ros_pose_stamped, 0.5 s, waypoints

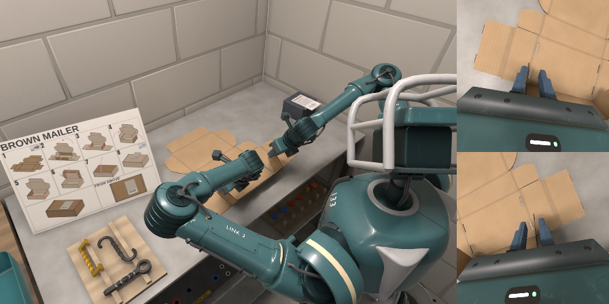R 457 -126 85, 53 -3 -85, -13 -99 -4, 24. L 453 119 85, 52 2 -86, 12 -99 5, 24. Base. Camera -59 533 825, 57 -48 -67, -65 -76 0
right_pose: {position: {x: 0.4572, y: -0.1260, z: 0.0855}, orientation: {x: -0.958, y: 0.070, z: -0.277, w: 0.003}}
right_gripper: {position: 0.0243}
left_pose: {position: {x: 0.4528, y: 0.1187, z: 0.0845}, orientation: {x: 0.961, y: 0.063, z: 0.268, w: 0.007}}
left_gripper: {position: 0.0244}
base: {forward: 0.0000, left: 0.0000, turn_left: 0.000}

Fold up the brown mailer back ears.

right_pose: {position: {x: 0.5301, y: -0.1601, z: 0.1042}, orientation: {x: -0.994, y: 0.053, z: -0.085, w: 0.031}}
right_gripper: {position: 0.0451}
left_pose: {position: {x: 0.5293, y: 0.1518, z: 0.1037}, orientation: {x: 0.995, y: 0.051, z: 0.082, w: 0.036}}
left_gripper: {position: 0.0444}
base: {forward: -0.0003, left: 0.0003, turn_left: 0.000}
